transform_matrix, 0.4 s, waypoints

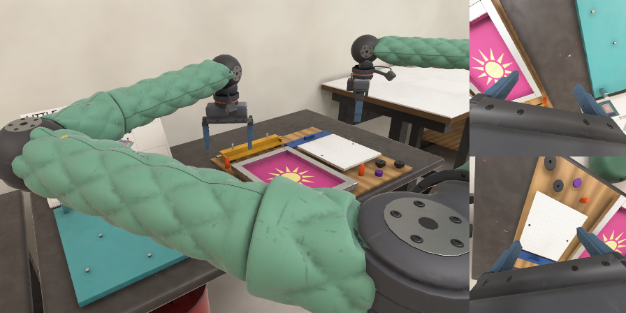R 717 -364 919, 0 0 -100, -66 75 0, 110. L 732 125 919, 0 1 -100, 51 86 1, 110. Base. Camera -69 503 1322, 80 -40 -45, -46 -88 -5
right matrix: -0.747 -0.665 -0.001 0.717 -0.665 0.747 0.002 -0.364 -0.001 0.002 -1.000 0.919; gripper: 0.110
left matrix: -0.859 0.512 0.001 0.732 0.512 0.859 0.012 0.125 0.005 0.011 -1.000 0.919; gripper: 0.110
base: 0.000 0.000 0.000

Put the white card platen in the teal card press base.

right matrix: -0.391 -0.920 -0.003 0.742 -0.920 0.391 0.002 -0.402 -0.001 0.003 -1.000 0.878
left matrix: -0.602 0.799 0.004 0.742 0.799 0.602 0.005 -0.015 0.002 0.006 -1.000 0.884
